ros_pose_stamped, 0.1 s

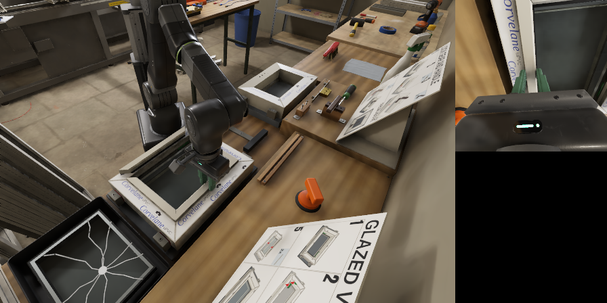R 597 38 939, 0 0 -100, -87 -50 0, 21. Base. Camera 956 -68 1458, -63 28 -72, 38 93 4
pose: {position: {x: 0.5972, y: 0.0376, z: 0.9392}, orientation: {x: 0.865, y: -0.502, z: -0.001, w: 0.000}}
gripper: {position: 0.0214}
base: {forward: 0.0000, left: 0.0000, turn_left: 0.000}

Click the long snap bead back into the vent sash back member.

pose: {position: {x: 0.5983, y: 0.0378, z: 0.9413}, orientation: {x: 0.865, y: -0.502, z: 0.001, w: -0.001}}
gripper: {position: 0.0424}
base: {forward: 0.0002, left: 0.0000, turn_left: 0.000}
